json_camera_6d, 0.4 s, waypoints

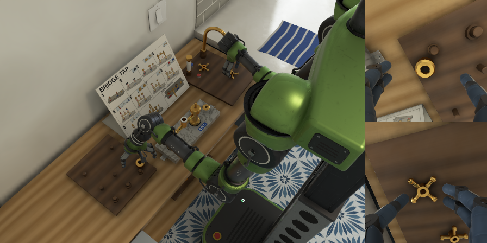R 248 -259 1634, 0 56 83, -68 61 -41, 54, tips 0 -36 146, 12 34 147, -12 35 146. L -181 156 1351, 0 56 83, -92 33 -22, 112, tips 0 65 146, 12 -64 147, -12 -64 147. Base. Camera 1262, 0 -56 -83
{"right": {"position": [0.248, -0.259, 1.634], "rotation": [0.738, 0.558, -0.380, -0.675, 0.611, -0.414], "gripper": 0.054, "thumb": [0.000, -0.036, 0.146], "index": [0.012, 0.034, 0.147], "middle": [-0.012, 0.035, 0.146]}, "left": {"position": [-0.181, 0.156, 1.351], "rotation": [0.398, 0.758, -0.517, -0.917, 0.329, -0.225], "gripper": 0.112, "thumb": [0.000, 0.065, 0.146], "index": [0.012, -0.064, 0.147], "middle": [-0.012, -0.064, 0.147]}, "base": [0.000, 0.000, 0.000]}

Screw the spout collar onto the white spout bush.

{"right": {"position": [0.248, -0.259, 1.634], "rotation": [0.743, 0.553, -0.378, -0.670, 0.615, -0.416], "gripper": 0.053, "thumb": [0.000, -0.036, 0.145], "index": [0.012, 0.035, 0.147], "middle": [-0.012, 0.035, 0.147]}, "left": {"position": [-0.181, 0.158, 1.354], "rotation": [0.398, 0.758, -0.517, -0.917, 0.329, -0.225], "gripper": 0.080, "thumb": [0.000, 0.048, 0.146], "index": [0.012, -0.046, 0.146], "middle": [-0.012, -0.046, 0.147]}, "base": [0.000, 0.000, 0.000]}
